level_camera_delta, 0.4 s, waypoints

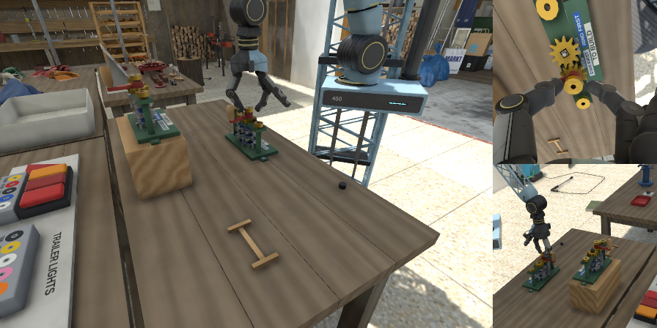R 5 272 827, 0 100 0, 99 0 13, 35, tips 0 -30 176, 30 125 157, 0 28 178, -30 121 160. Base. Camera 436, -1 52 85, 100 2 0

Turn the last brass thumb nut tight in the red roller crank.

R500500500500504500491t500501500i500500500m500493500r500504497 B500500500
